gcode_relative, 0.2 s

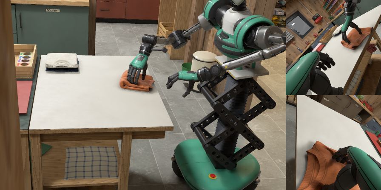R 536 -10 24, 1 2 -100, 65 76 2, 75, tips 15 2 124, 21 91 126, 4 92 125, -13 92 122, -28 94 108. L 419 260 101, 31 -17 -93, -72 60 -35, 62, tips 15 -8 124, 21 -85 126, 4 -86 125, -13 -86 122, -28 -88 109. Base. Camera 978 1721 855, -23 -86 -46, -97 22 9

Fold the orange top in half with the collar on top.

T1 G91 G1 X-0.4 Y-0.6 Z-1.9 A1.4 B-1.0 C-0.1 S73.4
T1 M100 (index) -0.4 0.0 -1.0
T2 G91 G1 X0.0 Y0.0 Z0.0 A0.0 B0.0 C0.0 S62.4
